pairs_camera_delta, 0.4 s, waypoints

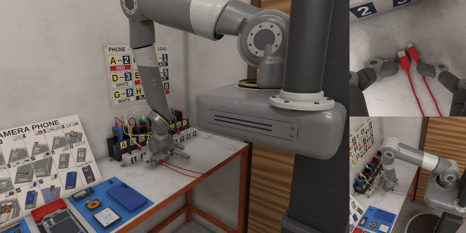R -64 212 1012, -3 76 65, 91 -24 33, 27, tips 0 -26 158, 30 124 157, 0 24 160, -30 124 158. Base. Camera 1267, -4 -96 -27

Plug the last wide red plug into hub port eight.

position x=+0 y=+5 z=+1 grip=-1 thumb thumb_x=+0 thumb_y=+0 thumb_z=+0 index index_x=+0 index_y=+0 index_z=+0 middle middle_x=+0 middle_y=+0 middle_z=+0 ring ring_x=+0 ring_y=+1 ring_z=-1 | base forward=+0 left=+0 turn_left=+0.0
